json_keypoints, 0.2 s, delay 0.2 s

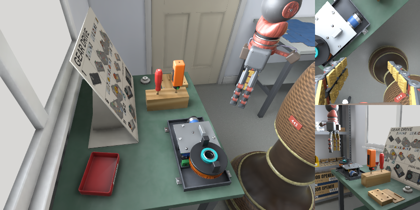R 461 -42 210, 0 -1 -100, -67 -75 1, 91. Base. Camera 841 386 617, -15 -71 -69, -98 19 2
{"arm": {"points": [461.0, -41.2, 329.6, 498.2, -0.9, 209.2, 424.0, -83.8, 210.0]}, "base": [0.0, 0.0, 0.000]}

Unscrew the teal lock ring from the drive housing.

{"arm": {"points": [455.2, 54.9, 323.0, 494.0, 67.0, 203.1, 417.1, 42.9, 202.9]}}
